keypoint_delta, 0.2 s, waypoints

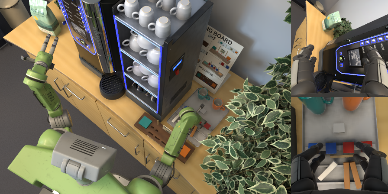R 269 1461 601, 30 89 34, 72 2 -70, 83, tips 18 -50 147, 18 49 147, -18 47 147, -18 -50 146. L -485 1053 785, -9 44 89, 46 -78 43, 126, tips 18 74 147, 18 -74 147, -18 -74 147, -18 74 147. Base. Camera 1493, -1 89 45, 100 2 0

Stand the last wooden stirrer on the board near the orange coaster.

R513503486501500500499502499i500500500m500505501r500500500 L500500500500500501500500501 B500500500
